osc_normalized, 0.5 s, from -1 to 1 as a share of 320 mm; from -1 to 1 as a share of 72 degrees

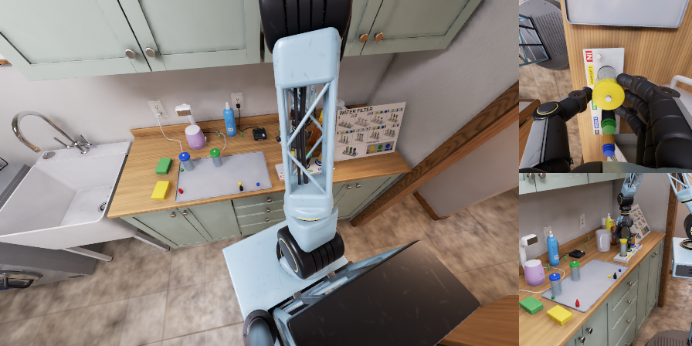R 485 -236 1044, 0 0 -100, 96 -27 1, 50, tips 0 -33 176, 30 27 177, 0 40 179, -30 26 177. Camera 6 172 1733, 53 -24 -81, -41 -91 0

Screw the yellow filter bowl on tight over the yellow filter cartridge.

[0.011, 0.009, 0.002, -0.005, -0.007, -0.737, 0.54, 0.000, -0.002, 0.000, 0.000, 0.000, 0.000, 0.000, -0.003, 0.000, 0.000, 0.000, 0.000]
